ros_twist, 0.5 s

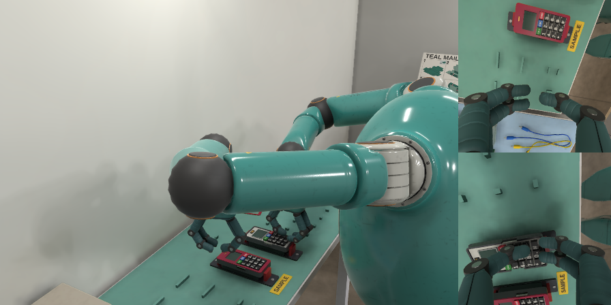R 297 -14 839, 0 1 -100, -99 14 0, 11, tips 0 -15 130, 12 14 131, -12 13 130. L 347 249 941, -1 0 -100, -99 -14 1, 12, tips 0 15 130, 12 -14 130, -12 -14 130. Base. Camera -147 1015 1555, 48 -79 -39, -86 -51 -2

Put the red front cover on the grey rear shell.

right_twist: {linear: {x: 0.032, y: -0.015, z: 0.020}, angular: {x: 0.00, y: 0.00, z: -0.16}}
right_gripper: {position: 0.012}
right_thumb: {thumb_x: 0.000, thumb_y: 0.000, thumb_z: 0.000}
right_index: {index_x: 0.000, index_y: 0.000, index_z: -0.002}
right_middle: {middle_x: 0.000, middle_y: 0.000, middle_z: 0.000}
left_twist: {linear: {x: 0.000, y: 0.000, z: 0.000}, angular: {x: 0.00, y: 0.00, z: 0.00}}
left_gripper: {position: 0.011}
left_thumb: {thumb_x: 0.000, thumb_y: 0.000, thumb_z: 0.000}
left_index: {index_x: 0.000, index_y: 0.000, index_z: 0.000}
left_middle: {middle_x: 0.000, middle_y: 0.000, middle_z: 0.000}
cmd_vel: {linear: {x: 0.000, y: 0.000}, angular: {z: 0.000}}
